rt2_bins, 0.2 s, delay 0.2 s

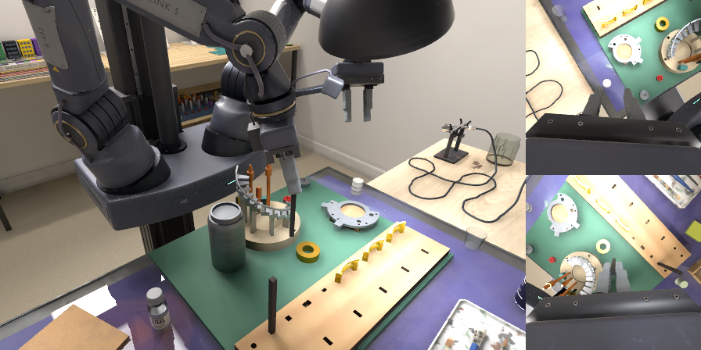R 472 -22 197, 17 19 -97, 75 -66 0, 8. L 359 302 199, 35 -24 -91, -57 -82 0, 35. Base. Camera 795 -362 488, -66 56 -51, 65 76 0

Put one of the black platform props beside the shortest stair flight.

0 99 156 125 126 128 70 237 128 128 128 128 128 128 174 128 128 128
